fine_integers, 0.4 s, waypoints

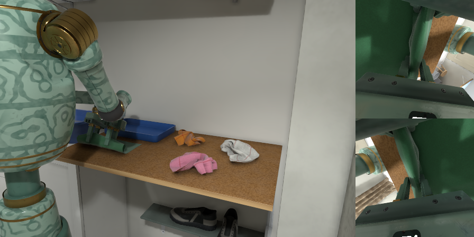R 378 -45 34, -48 0 -88, 88 0 -48, 26. L 377 62 33, -48 -1 -88, -88 0 48, 26. Base. Camera -486 -799 440, 87 42 -25, 43 -90 1
37823,-4547,3371,-19346,-19421,4928,2585,37682,6153,3290,19353,-19407,-4894,2583,0,0,0

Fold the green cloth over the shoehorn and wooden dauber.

37727,-4542,3799,-18064,-18107,6589,2414,37534,6136,3723,17981,-18098,-6653,2286,20,21,0
